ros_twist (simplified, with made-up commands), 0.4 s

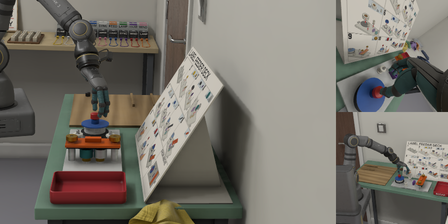R 311 -344 94, 0 0 -100, 9 -100 0, 46, tips 12 10 105, 21 68 105, 5 69 105. Base. Camera -42 -1750 541, 35 89 -29, 93 -35 5

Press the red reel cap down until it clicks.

twist: {linear: {x: -0.002, y: 0.001, z: -0.041}, angular: {x: 0.00, y: 0.00, z: 0.00}}
gripper: {position: 0.046}
thumb: {thumb_x: 0.000, thumb_y: 0.000, thumb_z: 0.000}
index: {index_x: 0.000, index_y: 0.000, index_z: 0.000}
middle: {middle_x: 0.000, middle_y: 0.000, middle_z: 0.000}
cmd_vel: {linear: {x: 0.000, y: 0.000}, angular: {z: 0.000}}
